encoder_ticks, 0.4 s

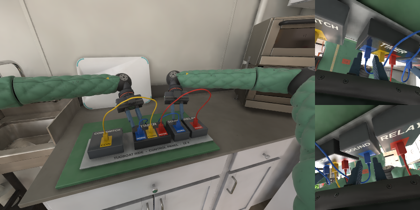R joints 117 59 -113 112 -31 103 73, 560 -283 97, -73 25 -64, -33 -94 0, 27. L joints 104 22 -97 100 -28 89 85, 574 -100 97, -76 -14 -64, 18 -98 0, 27. Torso joints 507. Camera 149 -35 388, 84 -31 -44, -34 -94 0
3375,2720,761,3323,1700,3216,2874,27,3226,2296,946,3185,1727,3066,3014,27,507

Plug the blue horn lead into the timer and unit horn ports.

3408,2692,774,3243,1739,3284,2871,66,3260,2287,962,3111,1762,3137,3006,66,507
